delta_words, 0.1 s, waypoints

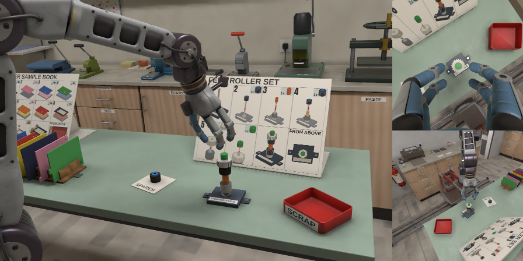R 25 361 896, 29 94 19, 56 0 -83, 45, tips 18 -31 147, 18 30 146, -18 30 146, -18 -30 146. Camera 552, -3 35 93, 100 8 0

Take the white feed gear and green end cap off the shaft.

R right 4 down 7 away 2 tipnear 3 tipleft 4t500500500i500500500m500500500r500500500
